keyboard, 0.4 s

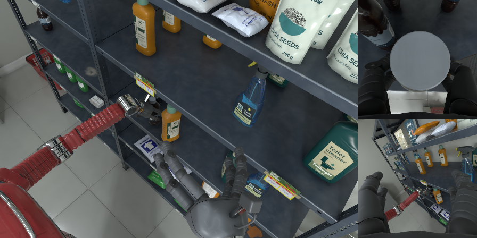R 62 424 225, -19 7 98, 92 35 15, 126, tips 18 -74 147, 18 74 147, -18 74 147, -18 -74 147. L -66 1052 812, 44 75 49, 75 -1 -66, 41, tips 18 30 146, 18 -27 146, -18 -36 146, -18 37 146. Camera 1151, 4 81 59, 100 -5 0

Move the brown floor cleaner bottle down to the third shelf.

L> d2 f8 w2 x15 middle 0 1 0
